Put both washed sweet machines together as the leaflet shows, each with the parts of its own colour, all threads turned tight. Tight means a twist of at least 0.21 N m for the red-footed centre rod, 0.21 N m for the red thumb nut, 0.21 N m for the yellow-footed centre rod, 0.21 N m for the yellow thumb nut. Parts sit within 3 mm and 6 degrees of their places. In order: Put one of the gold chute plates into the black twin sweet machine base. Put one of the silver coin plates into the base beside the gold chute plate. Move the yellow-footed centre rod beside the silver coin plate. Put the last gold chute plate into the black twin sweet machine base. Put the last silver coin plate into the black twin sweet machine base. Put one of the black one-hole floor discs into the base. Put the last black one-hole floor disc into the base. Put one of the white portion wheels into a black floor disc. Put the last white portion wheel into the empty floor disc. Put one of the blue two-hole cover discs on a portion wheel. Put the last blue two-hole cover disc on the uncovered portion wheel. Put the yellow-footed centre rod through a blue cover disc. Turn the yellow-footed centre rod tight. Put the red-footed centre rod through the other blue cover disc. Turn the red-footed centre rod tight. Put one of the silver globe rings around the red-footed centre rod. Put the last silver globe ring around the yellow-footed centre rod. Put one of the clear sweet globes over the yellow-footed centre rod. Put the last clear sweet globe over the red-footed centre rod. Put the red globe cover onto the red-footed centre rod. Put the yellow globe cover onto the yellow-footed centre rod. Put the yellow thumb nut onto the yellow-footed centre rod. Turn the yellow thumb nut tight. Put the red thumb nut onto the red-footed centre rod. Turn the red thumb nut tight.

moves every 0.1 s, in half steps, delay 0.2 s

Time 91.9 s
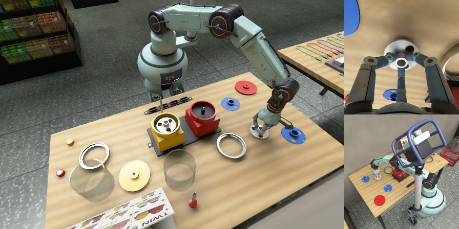C549 R605671370500600500400500494022t500481646i516509646m483509645e550565422

R454420507500492500500
R435420512500488500500t500514494i484490491m517491491
R421424514502484499500t500514493i483489490m518491490
R411430515502484501500
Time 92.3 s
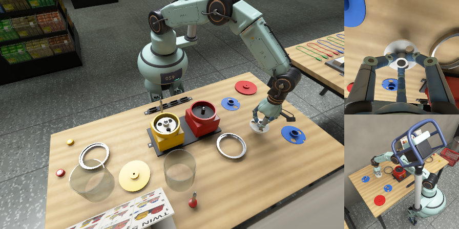C549 R601660371500600499400500492022t500481646i516509646m483509645e546551424

R408438514501482502500
R406442514501482502500
R401446516502482501500
R401448516502480501500
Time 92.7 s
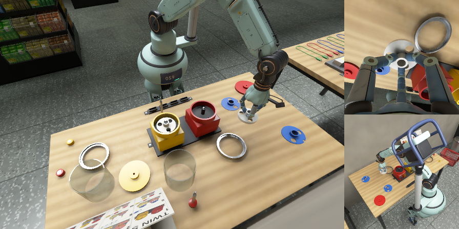C549 R581643374501600499402501478021t500481645i516509646m483509645e533530428

R399452517501480502500
R399458517501480502500
R397466517501480502500
R397476517501482502500
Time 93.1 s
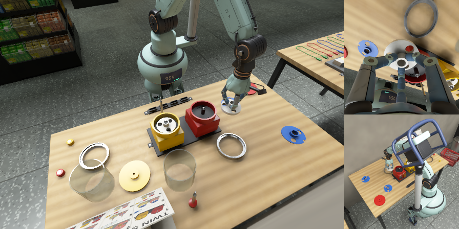C549 R559631378501600499406501465021t500481645i516509646m483509645e520516435

R413502515501484502500
R434526511502486501500
R464532504
R486526502501498502500
